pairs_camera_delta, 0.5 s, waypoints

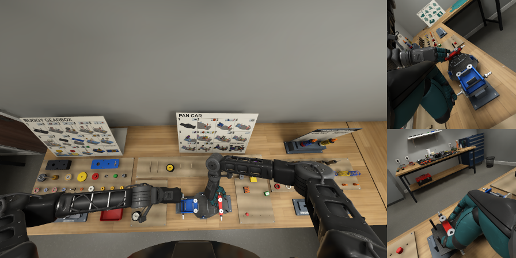R 139 366 716, 53 69 49, -70 68 -21, 26, tips 15 18 124, 15 75 126, 6 44 74, -10 40 66. L -94 341 700, 0 37 93, -100 0 0, 0, tips 21 -44 80, 18 -48 125, 6 -44 74, -10 -40 66. Base. Head 0 69. Camera 887, 0 -36 -93

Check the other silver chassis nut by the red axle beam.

R: position x=+1 y=+11 z=+24 rotation rx=+0.5 ry=+0.1 rz=+0.0 grip=-24 thumb thumb_x=+1 thumb_y=+20 thumb_z=-3 index index_x=+2 index_y=-21 index_z=-4 middle middle_x=+0 middle_y=+0 middle_z=-2 ring ring_x=+0 ring_y=+0 ring_z=-2 | L: position x=+0 y=+0 z=+0 rotation rx=+0.0 ry=+0.0 rz=+0.1 thumb thumb_x=+0 thumb_y=+0 thumb_z=+0 index index_x=+0 index_y=+0 index_z=+0 middle middle_x=+0 middle_y=+0 middle_z=+0 ring ring_x=+0 ring_y=+0 ring_z=+1 | head pan=-0.1 tilt=+0.0
